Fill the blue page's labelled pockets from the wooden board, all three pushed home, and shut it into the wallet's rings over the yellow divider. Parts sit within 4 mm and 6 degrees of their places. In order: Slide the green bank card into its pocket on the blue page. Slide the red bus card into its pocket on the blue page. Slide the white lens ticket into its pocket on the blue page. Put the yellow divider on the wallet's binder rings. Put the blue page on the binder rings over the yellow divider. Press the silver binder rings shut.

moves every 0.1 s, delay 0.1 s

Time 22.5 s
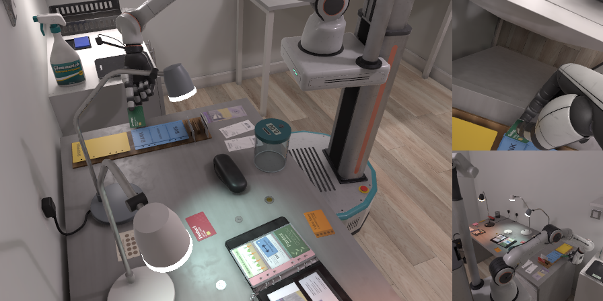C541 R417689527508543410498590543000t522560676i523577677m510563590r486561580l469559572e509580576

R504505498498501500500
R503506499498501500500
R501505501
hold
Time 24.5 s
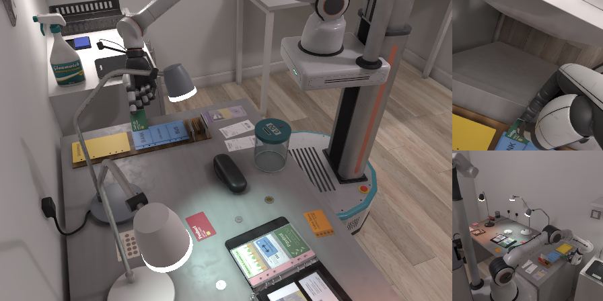C541 R419691524512542410497591542000t522560676i523577677m510563590r486561580l469559572e508583575

R498499498501497501500t500502500i500498500
R500499499502499501500t500499500i500501500
R501500499505500502500t500499500i500501500
R501500499508501503500t500498499i500502499
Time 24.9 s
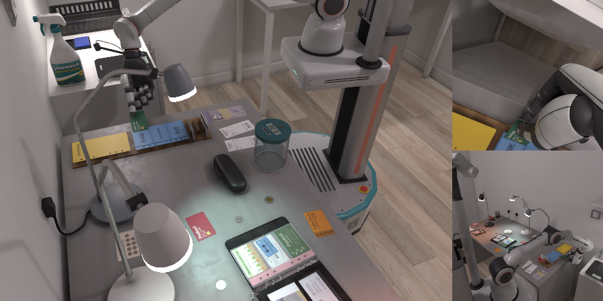C541 R418692523513545412494589545000t521558676i523578678m510563590r486561580l469559572e508583573

R502501497511501503500t500498500i499503500
R502502497512501504500t500496500i499504500
R502503496512500504500t500496500m500500501r500500501l500500501
R502503496510500503500t500495500m500500503r500498506l501498505
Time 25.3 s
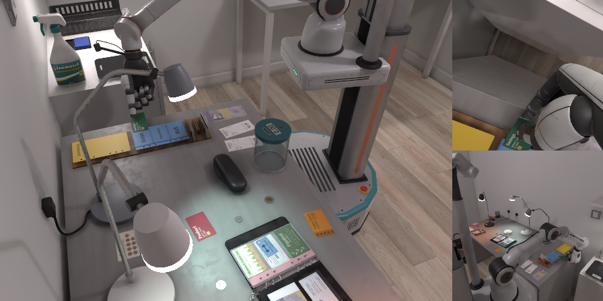C541 R418694523510560420490580559000t521554676i523581677m510563590r486561580l469559573e510578568

R502502496t500496501i500501501m499498510r500498505l500498504
Rt500497501i500501501m499499507r500497509l501497507
R501500500l500499505
R501499500t500499500m500500503r500499507
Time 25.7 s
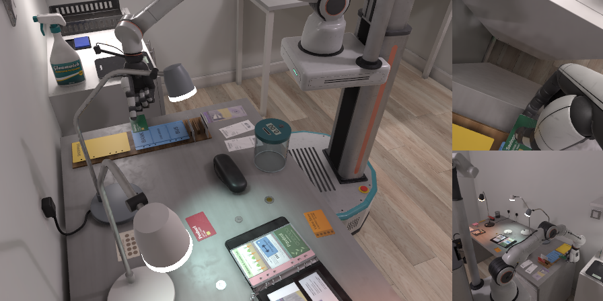C541 R419695522509563423489577562001t521550677i523583678m509562598r486557590l469556581e511578566

Rm500500503r500500503l501500502
Rm500500503r500500503l501500502
Rm500500503l501500502
R499499504m500500503l500500502
R498499507m500500503
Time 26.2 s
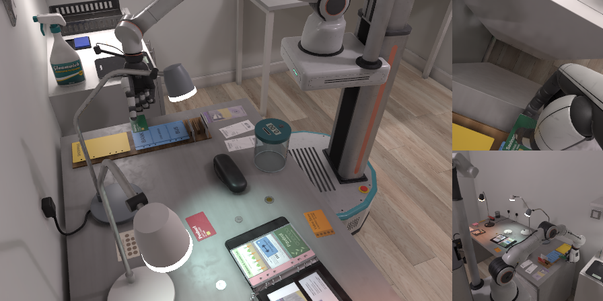C541 R419695521509563423489577562002t521549677i523583678m509562602r486557593l470556583e511578567

R498499509m500500503l500499501
R499499508
hold
R500499502
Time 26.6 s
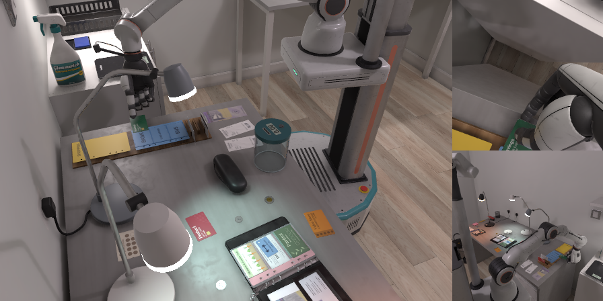C541 R418695525509563423489577562002t521550677i523583678m509562605r486557593l469555584e510578568

hold
hold
R501499502
R500499502
